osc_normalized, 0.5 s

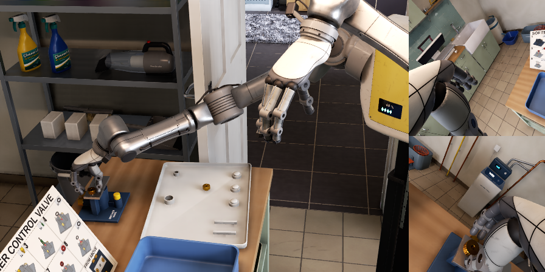R 635 -769 105, 0 1 -100, 60 -80 -1, 36, tips 14 22 135, 25 74 136, 7 75 136, -11 44 71. L 653 5 626, 0 0 -100, -100 0 0, 104, tips 9 10 133, 25 -112 135, 7 -113 135, -11 -113 131. Base. Camera 1355 528 1096, -60 -63 -50, -70 71 -5

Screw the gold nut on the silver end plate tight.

[-0.084, 0.140, 0.000, 0.000, 0.000, 0.000, 0.42, 0.002, 0.009, 0.004, 0.000, 0.000, 0.000, 0.000, 0.000, 0.000, 0.000, 0.000, 0.000, 0.001, 0.000, 0.000, 0.000, 0.000, 0.000, -1.00, 0.000, 0.000, 0.000, 0.000, 0.000, 0.000, 0.000, 0.000, 0.000, 0.000, 0.000, 0.000, 0.001, 0.000, 0.002]
